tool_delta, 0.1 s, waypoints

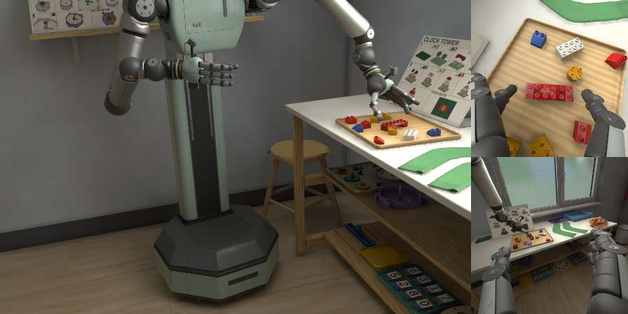R -30 233 1432, 99 7 -12, -12 2 -99, 126, tips 0 -75 145, 23 74 147, 0 74 147, -23 74 147. L 515 436 1572, 31 77 -56, -88 1 -48, 108, tips 0 64 145, 23 -100 131, 0 -62 147, -23 -103 129. Base. Camera 1253, -2 34 94, 100 7 0

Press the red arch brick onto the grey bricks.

R500500501 L485502522500500500487t500496500i500497497m500508500r500500500 B500501500
